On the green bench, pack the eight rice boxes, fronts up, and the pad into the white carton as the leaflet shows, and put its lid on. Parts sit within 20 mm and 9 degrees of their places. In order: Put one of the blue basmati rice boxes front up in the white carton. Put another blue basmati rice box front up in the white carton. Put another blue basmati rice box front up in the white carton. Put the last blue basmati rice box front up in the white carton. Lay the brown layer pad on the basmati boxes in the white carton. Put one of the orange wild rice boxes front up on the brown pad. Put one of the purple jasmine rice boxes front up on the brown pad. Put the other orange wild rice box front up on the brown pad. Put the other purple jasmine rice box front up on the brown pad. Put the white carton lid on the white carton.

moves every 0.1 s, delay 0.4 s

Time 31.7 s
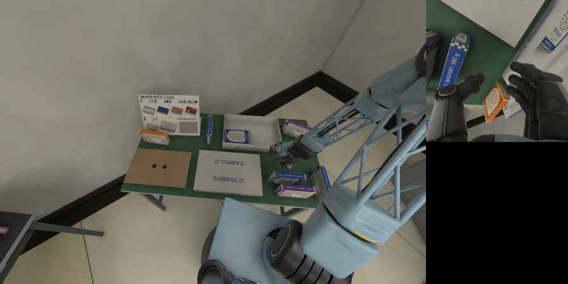C557 R598708357503595531468472590049t500463676i530535678m500535679r470535678e605531310

R514502482489512501500
R508502490
R503501497497502500500
hold
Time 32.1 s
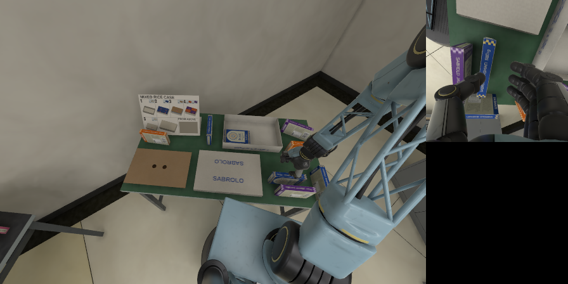C557 R607706344501599512495488599049t500463676i530535678m500535679r470535678e594526310

hold
hold
hold
R499512501t500502500i500497500m500497499r500497500
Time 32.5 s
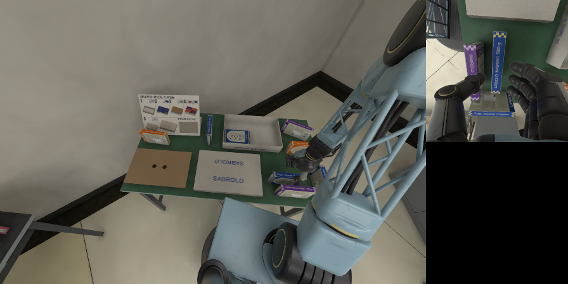C557 R611706337500600501510499600049t500463676i530535678m500535679r470535678e587527315

R498523502i500499500m500498499r500499500
R499528501t500508499i500497500m500495499r500497500
R500526500t500501500m500498500r500499500
R500523499t500503499r500498500
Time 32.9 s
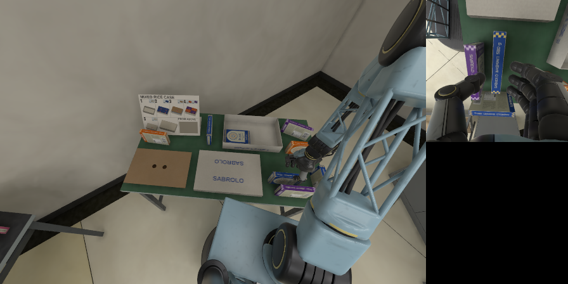C557 R611706337500600500510500600049t500463676i530535678m500535679r470535678e586527315

R500520500t500498500r500500501
R500516500
R500512500
R500507500t500499501
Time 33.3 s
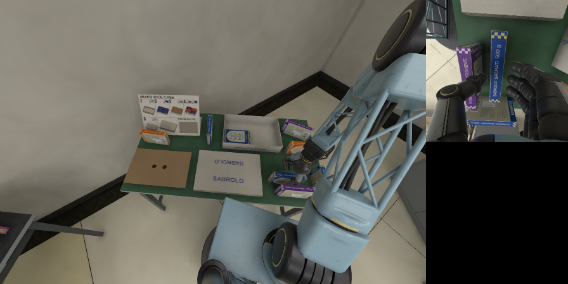C557 R611716337500600499510501600041t500468675i530533678m500532678r470532678e593535321

R500503500r500500499
hold
hold
Rt500502500m500499500r500498500
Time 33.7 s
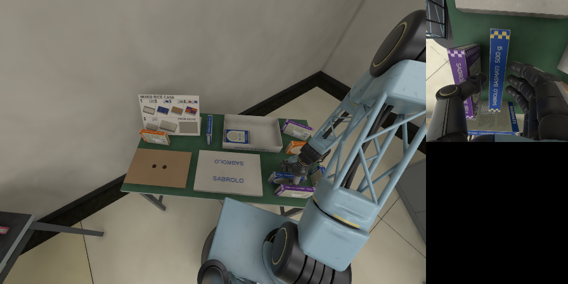C557 R611723337500600499510500600042t500466675i530532678m500532678r470532679e598541325

Rt500505500i500496501m500495501r500495501
Rt500509500i500492501m500492501r500491501
Rt500511500i500489500m500490500r500489500
Rt500512500i500488500m500489500r500489500
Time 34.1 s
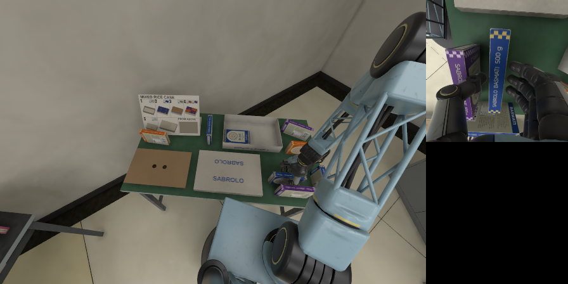C557 R611724337500600500510500600043t500466676i530532678m500532678r470532678e599541325

Rt500500499i500498500m500498500r500499500
Rt500508497i500496498m500495498r500495498
Rt500517493i500492496m500492496r500491496
Rt500524490i500489495m500488495r500488495
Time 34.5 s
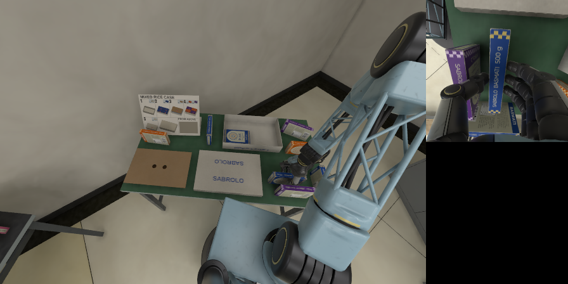C557 R611724337500600500510500600028t500473676i530525679m500524679r470524679e599541325

Ri500489496
R499499501t500523491r500488496
R498492507499500500500
R497485515498500500500
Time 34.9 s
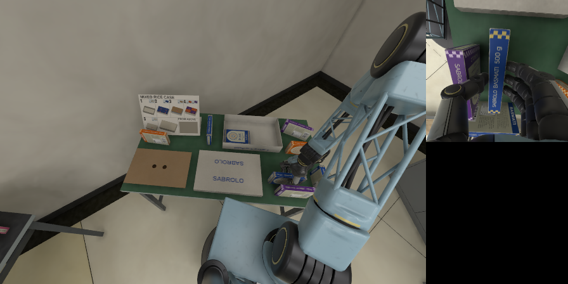C557 R611724337500600500510500600026t500474676i530523678m500523678r470523678e599541325

R494479524496500500500
R492477528495500501500e451489507
R491474535493500501500e456491504
R490471543489500500500e465496504
R488471552486500500500e468504511
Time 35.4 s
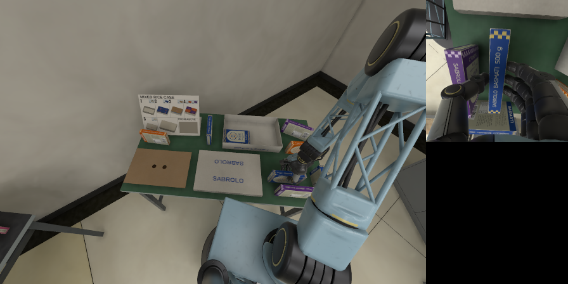C557 R610722339500600499510501600026t500474676i530523678m500523678r470523678e593539326

R487475559485500500500e470516521
R485482562486500501500e474525527
R485488562489500501500e481531528
R485492562492500501500
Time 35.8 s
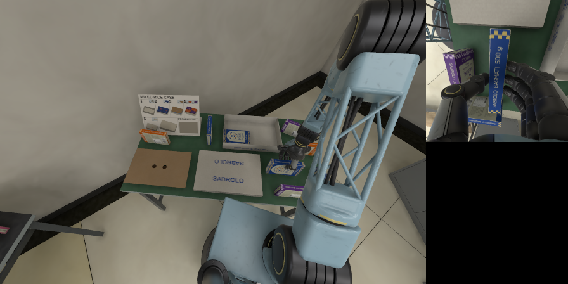C557 R606710355498599488510512599026t500474676i530523678m500523678r470523678e576537329

R485494562493500500500
R485496559495499500500
R486498553496499501500
R489499545497500501500
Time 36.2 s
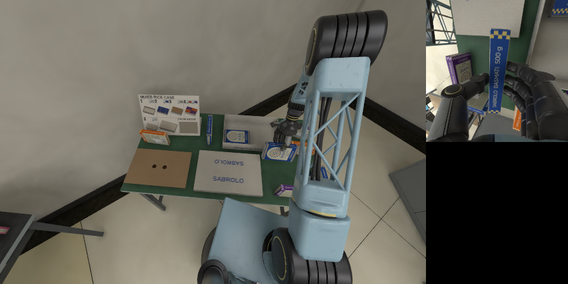C557 R601701379497595469509532594026t500474676i530524678m500523678r470523678e566546339

R491502537498500500500
R494503526498500500500
R497502512
hold
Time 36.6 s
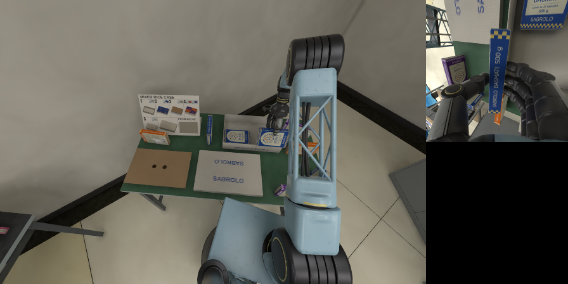C557 R594699404496592460508540591026t500474676i530524678m500523678r470523678e563562350

hold
hold
R500513498500500501500
R501525496500500502500
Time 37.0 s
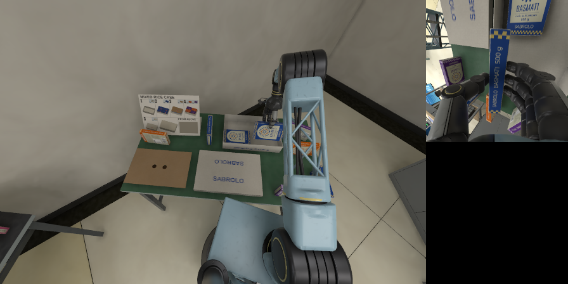C557 R591699416496590457509543590026t500474676i530524678m500523678r470523678e563572355

R503532494
R503532495
R502531493
R503527494
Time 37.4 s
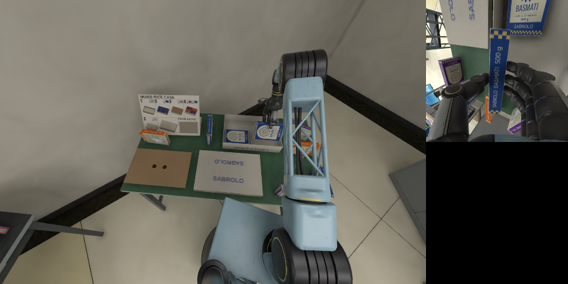C557 R591700416496591458508542590026t500474676i530524678m500523678r470523678e563573355

R503522495
R502517497
R500511498
R500507500e496504502
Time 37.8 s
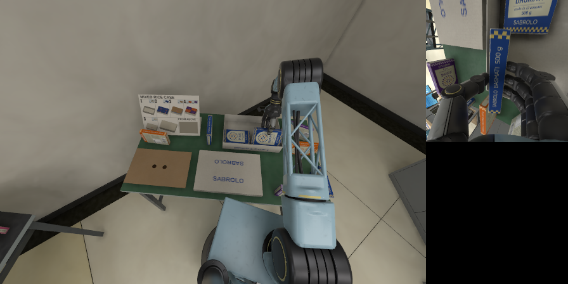C557 R592713414495590458508543590026t500474676i530524678m500523678r470523678e565580358

hold
hold
hold
R500502499t500517494i500491497m500491497r500491497
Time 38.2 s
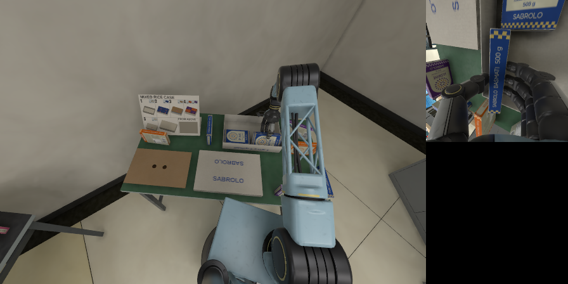C557 R593723412495590458508543590026t500474676i530524678m500523678r470523678e566585360

R500502499t500506498i500497499m500497499r500497499
Rt500499500i500501500m500501500r500501500
hold
Rt500499500i500501500m500501500r500501500
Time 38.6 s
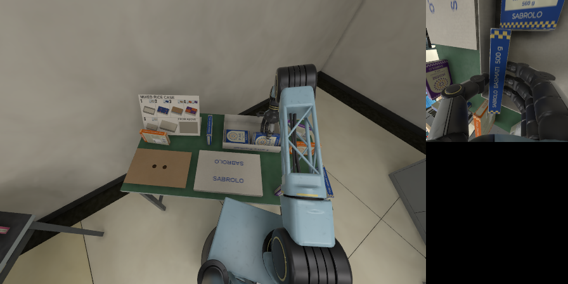C557 R593724412495591458508542590026t500474676i530524678m500523678r470523678e565586360

Ri500501500r500501500
Rt500497500i500503500m500503500r500503500
Rt500493500i500507500m500507500r500508500
Rt500489500i500509500m500511500r500510500
Rt500488500i500511500m500511500r500511500
Rt500488500i500512500m500511500r500511500
Rt500488500i500514500m500510500r500511500
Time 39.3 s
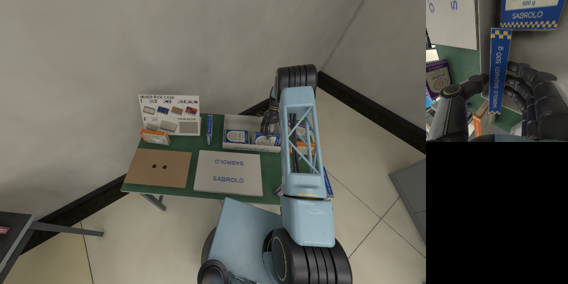C557 R593724412495590458508543590032t500471676i530528678m500527678r470526678e565586360

Rt500489500i500516499m500511500r500511500
Ri500508499m500509499r500509499
Ri500501500m500506499r500506499
Rm500503499
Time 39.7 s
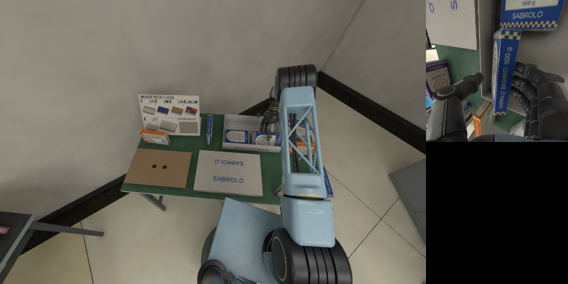C557 R593724412495590458508543590055t500460676i530539678m500539678r470538679e565586360

R500501501
R502504505500500499500i500497500m500498500r500498500
R503508509500500498500i500496500m500497500
R502511512
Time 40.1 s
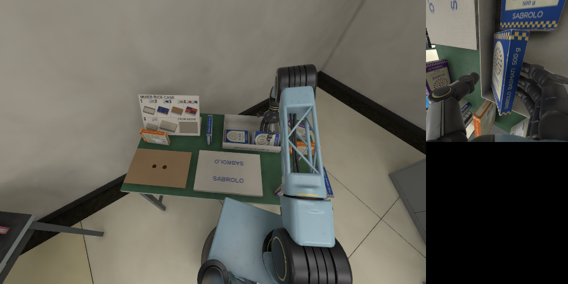C557 R593724412495590458508543590078t500450676i530551678m500551678r470551678e565586360

R502512512i500496500
R502513510
R501514509
R500516507m500498501
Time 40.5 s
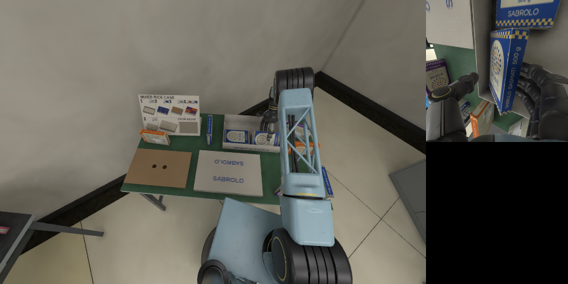C557 R594726414496590458508543590078t500449676i530550678m500551678r470550678e565589361

R501518507
R501521508
R501521511m500498500r500499500
R501515510
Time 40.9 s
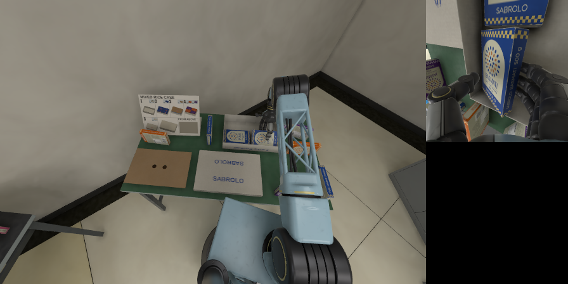C557 R594731419496590457509543590077t500449676i530549678m500550678r470550678e566597363

R501507508
R500501508i500498499
R500500508
R501500505m500499499
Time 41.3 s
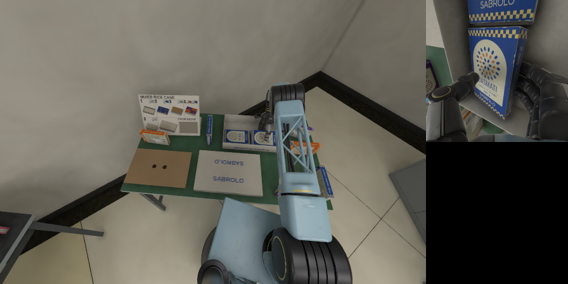C557 R595740423496590457509543590076t500449676i530548678m500549679r470549678e568607365

R501501501i500501500m500500499
R499501492i500502501m500501500
R498501483
R498500480
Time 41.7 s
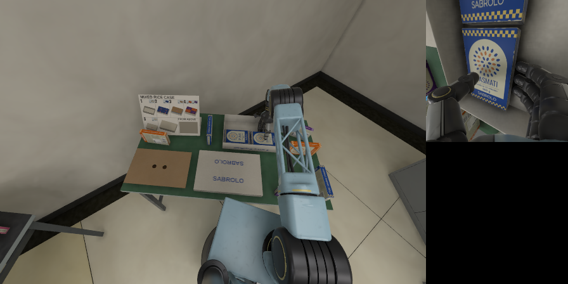C557 R595740426496590457509543590075t500449676i530546678m500548678r470549678e569612366

R498501480
R499501488
hold
R499500505r500498500
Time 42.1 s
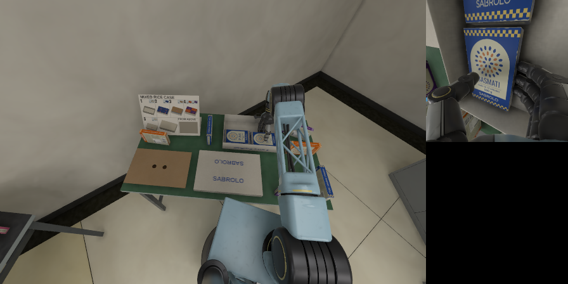C557 R595740422496591458509542590076t500449676i530549678m500549678r470550678e568609365

R495499512i500499499
R482499522r500499500
R467499528
R453500524
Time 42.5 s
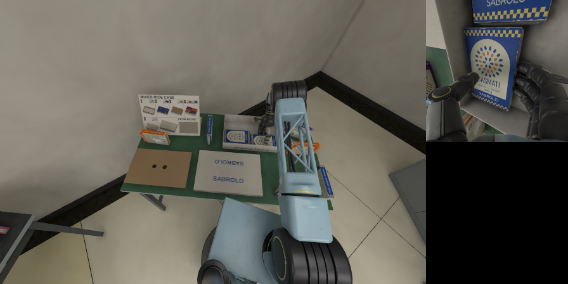C557 R594740418496591458509542590077t500449676i530549678m500549678r470549678e567603365

R446501515i500500501
R442501508
R442501505
R445502504e467500498
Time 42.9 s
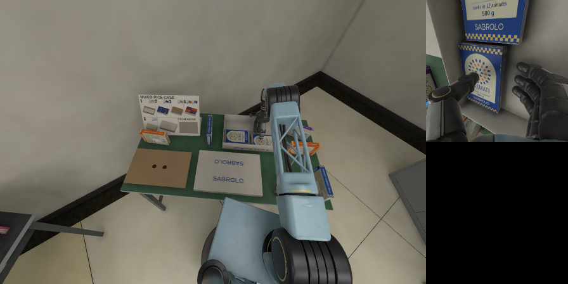C557 R587740426496590458509543590076t500449676i530548678m500549678r470548678e564610366

R450503502e471501498
R462503498
R475503493
R488502488
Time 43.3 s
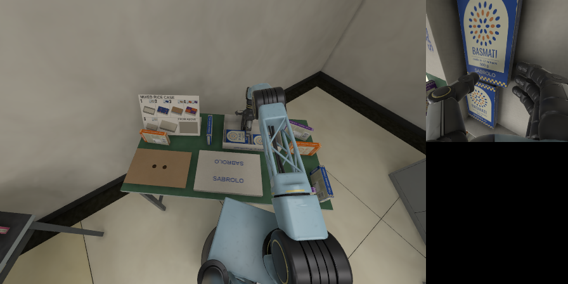C557 R560740431496590458509543590076t500449676i530548678m500549678r470548678e553612366

R495501484
R499500481
R499501482i500500499
R499501489
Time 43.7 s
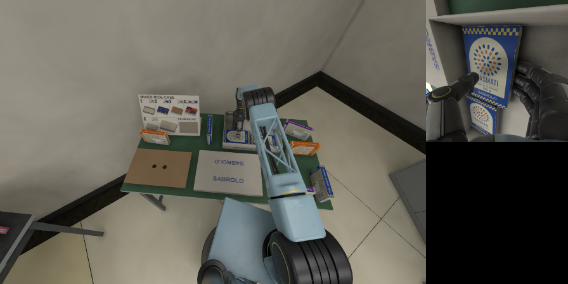C557 R546740431497590458509543590076t500449676i530548678m500549678r470548678e543612365

R500500496i500499499
R501495501
R501490503
R500492502i500499500
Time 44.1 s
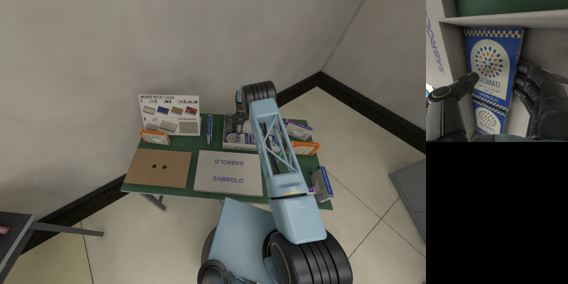C557 R544740424496591458509542590077t500449676i530549678m500549678r470549678e541605364

R500498501
hold
hold
R500496499507504499500t500502500i500498501m500498500r500498500
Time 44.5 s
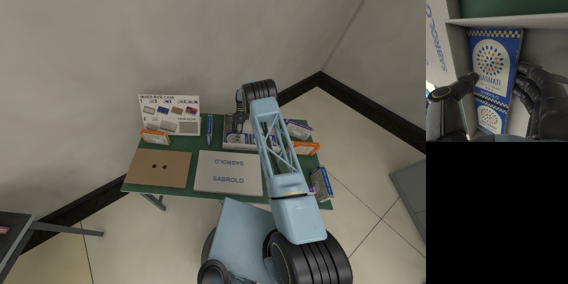C557 R545738424496591458509542590076t500449676i530549677m500549678r470549678e541603364

R500492499514509498500t500505500i500495501m500495500r500495500
R499490499519513498500t500509500i500492500m500492500r500492500
R499493498521515499500t500511500i500490500m500489500r500489500
R499493498522517500500t500502500i500499500m500499500r500499500
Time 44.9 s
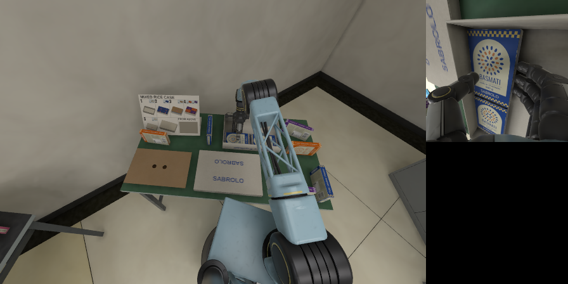C557 R545738424496591459509542590076t500449676i530548678m500549678r470548678e541603364

R498492497522518501500t500509498i500495499m500495499r500495499
R498492497522519503500t500502500i500498500m500498500r500498500
R497493497521519505500t500504500i500495500m500495500r500495500
R498493497516516506500t500503500i500498500m500498500r500499500e535474489
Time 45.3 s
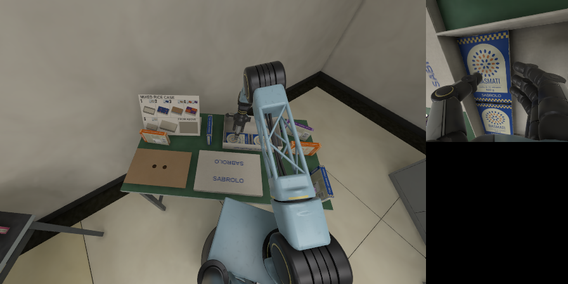C557 R544734424493599486528515595059t500458676i530540678m500540678r470540678e539583358

R498494497512513506500t500512498i500494499m500494499r500495499e539483493
R496496498509511506500t500501500i500499500m500498500r500498500
R496495498509510506500t500505500i500497500m500496500r500497500
R496494497508510507500t500495502i500501501m500501501r500501501
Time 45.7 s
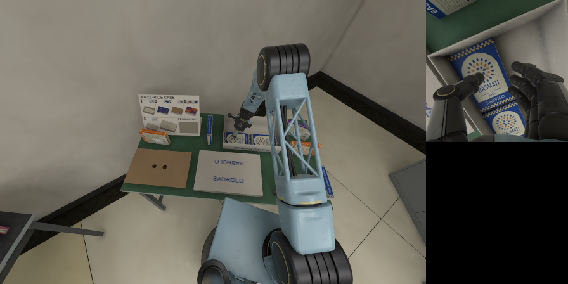C557 R543731424489598519554490584052t500461676i530537678m500537678r470537678e546566352

R495492497508511509500t500496501e562503493
R493493498507511509500e557507493
R490491499508512510500t500498500m500501500e553509492
R484486497509517513500e549511492
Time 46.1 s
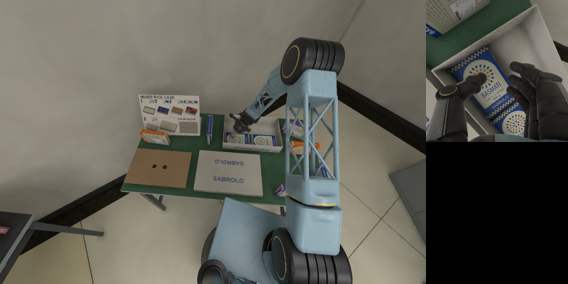C557 R541728423486593535568483572043t500467675i530534678m500533678r470534678e563562350

R474482495511520516500e543515494
R462481495511522515500e530519500
R451482495512523513500e508523509
R443484495512523510500e482524518
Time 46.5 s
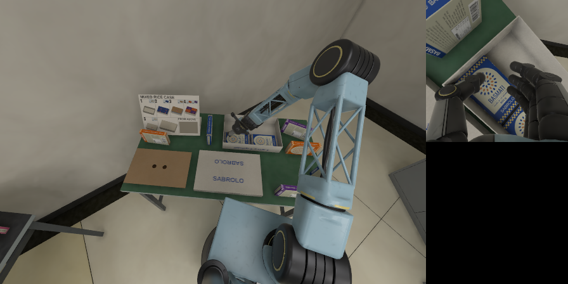C557 R538724422482586548582486556049t500463676i530535678m500535679r470535678e585564347

R439487495513520507500
R443492496512517503500
R450496497511515501500
R457499499510512501500
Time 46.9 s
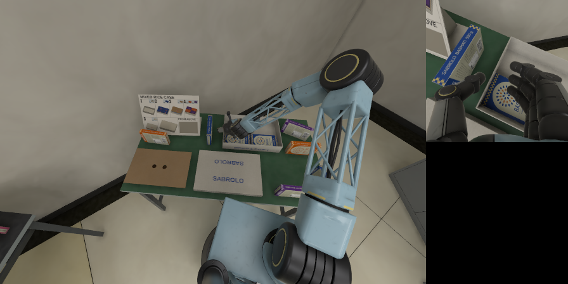C557 R521715421485574566597497525049t500463676i530535678m500535678r470535678e595571348

R468502500508508500500
R483503501504504500500
hold
hold
